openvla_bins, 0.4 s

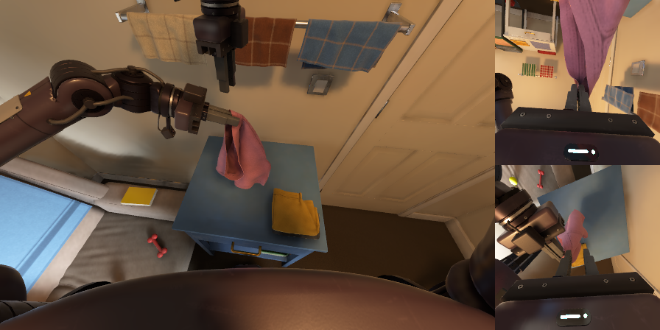R -45 -186 376, 0 60 80, 37 -74 56, 22. L -32 -108 392, 94 19 29, -2 -80 60, 2. Base. Camera 701, 0 -60 -80

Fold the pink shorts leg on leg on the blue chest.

134 123 124 128 128 128 51 128 128 128 128 128 128 10 128 128 128
